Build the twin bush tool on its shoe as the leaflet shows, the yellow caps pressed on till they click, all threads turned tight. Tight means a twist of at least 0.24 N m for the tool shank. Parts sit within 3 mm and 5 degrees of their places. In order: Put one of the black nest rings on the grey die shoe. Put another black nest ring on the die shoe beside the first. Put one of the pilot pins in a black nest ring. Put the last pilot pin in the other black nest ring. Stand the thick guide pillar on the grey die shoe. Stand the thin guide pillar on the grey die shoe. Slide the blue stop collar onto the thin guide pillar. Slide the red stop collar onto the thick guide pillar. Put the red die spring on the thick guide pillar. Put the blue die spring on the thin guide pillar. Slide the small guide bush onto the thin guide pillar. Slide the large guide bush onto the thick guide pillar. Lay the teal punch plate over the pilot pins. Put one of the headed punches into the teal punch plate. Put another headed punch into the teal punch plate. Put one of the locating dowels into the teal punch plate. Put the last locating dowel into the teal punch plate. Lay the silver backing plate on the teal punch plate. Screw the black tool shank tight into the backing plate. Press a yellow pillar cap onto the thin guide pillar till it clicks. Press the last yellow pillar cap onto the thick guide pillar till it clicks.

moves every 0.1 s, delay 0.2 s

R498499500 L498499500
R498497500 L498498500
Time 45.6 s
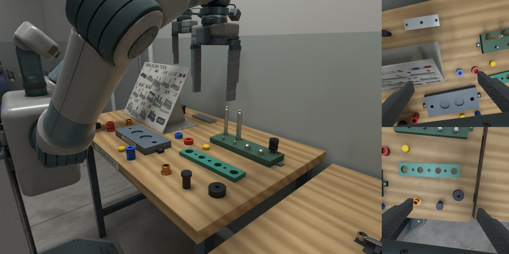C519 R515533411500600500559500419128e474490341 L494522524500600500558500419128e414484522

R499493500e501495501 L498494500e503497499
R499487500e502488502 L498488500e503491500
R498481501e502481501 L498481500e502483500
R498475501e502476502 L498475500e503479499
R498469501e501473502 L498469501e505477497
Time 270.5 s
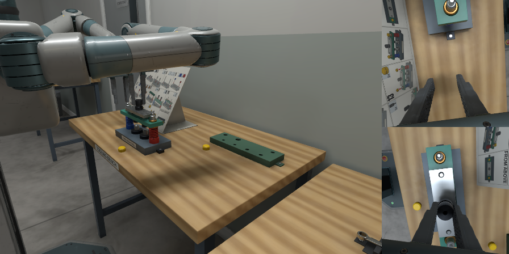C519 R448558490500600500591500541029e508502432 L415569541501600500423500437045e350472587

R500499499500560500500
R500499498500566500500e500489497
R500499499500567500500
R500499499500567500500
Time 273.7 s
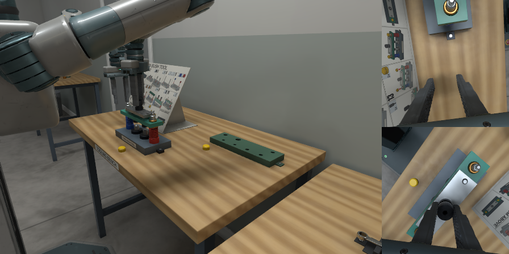C519 R447559490500600500536500593029e501468429 L415569541501600500423500437045e350471587

hold
hold
hold
R500499498500495500500
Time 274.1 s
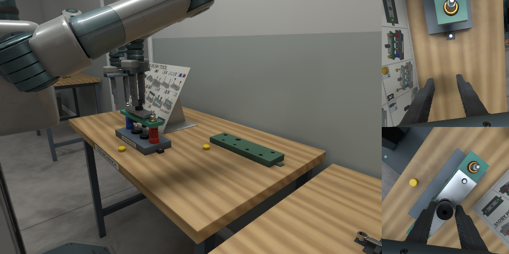C519 R448558491500600500536500593040e501468429 L415569541501600500423500437045e350471587

R500499498500476500500
R500499498500456500500
R500500499500440500500e506516501
R499499499501435500500
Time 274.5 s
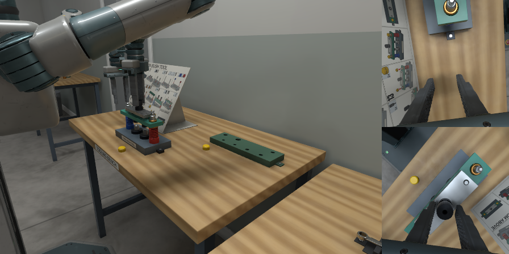C519 R448558490500600500523500597040e501469429 L415569541501600500423500437045e350471587

R500499499501433500500
R499499498501433500500
R500500498500433500500
R500500498500433500500e504515502
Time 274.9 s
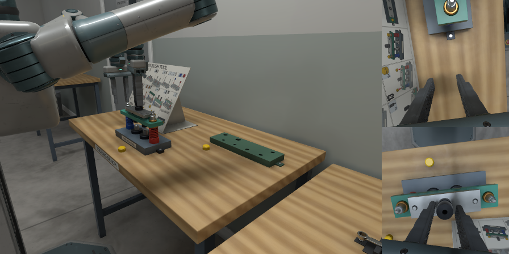C519 R448558491500600500450500587040e503474429 L415569541501600500423500437045e350472587

R500499499500433500500
R500499499500433500500
R499499499500433500500
R499500499500433500500
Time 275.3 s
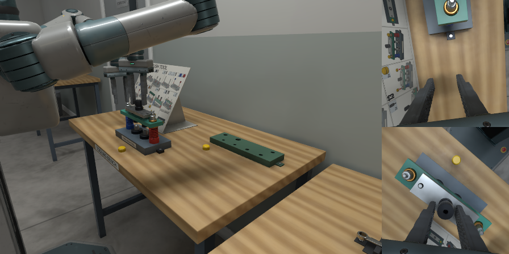C519 R448558490500600500403500526040e505479429 L415569541501600500423500437045e350472587

R500499499500433500500
R500500498500433500500e503514501
R500499498500433500500
R500499498500433500500
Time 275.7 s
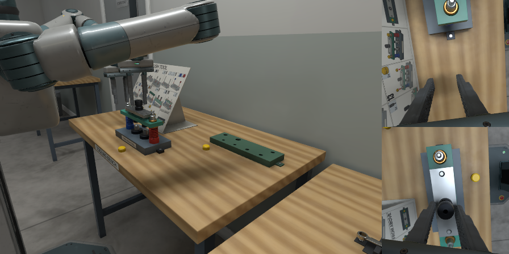C519 R448558491500600500413500450040e506485430 L415569541501600500423500437045e350472587

R499499499500433500500
R500499499500433500500e502514502
R499500499500432500500
R500499498500437500500
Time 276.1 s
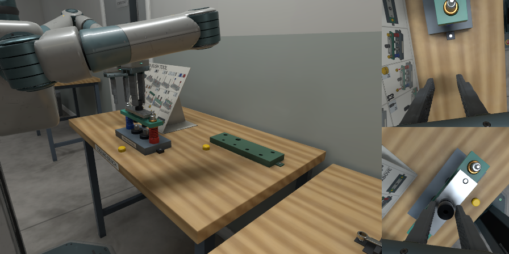C519 R448558491500600500474500404040e507489430 L415569541501600500423500437045e350472587

R499500498500456500500
hold
R500499499
R500499499500499500460
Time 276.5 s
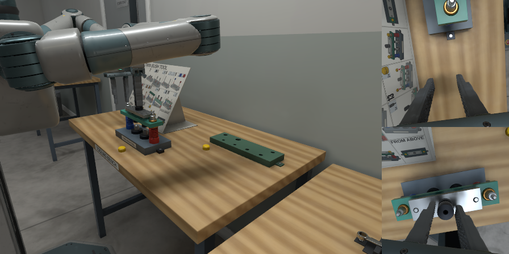C519 R448558490500600500538500408040e508494431 L415569541501600500423500437045e350471587

hold
hold
hold
R500499499500505500500
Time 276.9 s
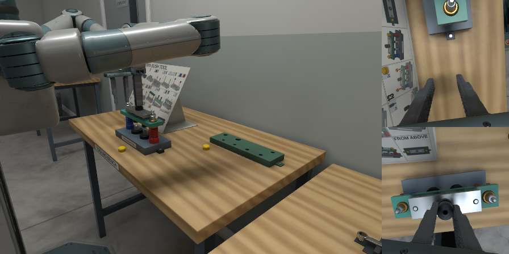C519 R448558490500600500541500409029e508494431 L415569541501600500423500437045e350471587

R500499499500523500500e500494498
R500499499501543500500
R500499499501557500500
R500499499501563500500
R500499499501564500500e499489497
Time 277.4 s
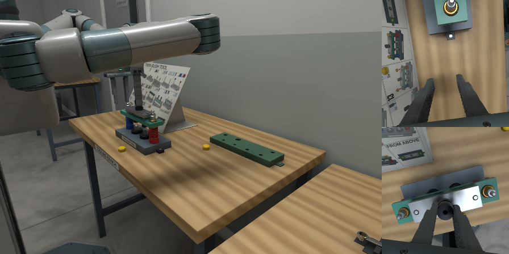C519 R448558490500600500520500402029e507492431 L415569541501600500423500437045e350471587

R500499499501564500500
R500499499501564500500
R500499499501564500500e498487497
R500499499500564500500
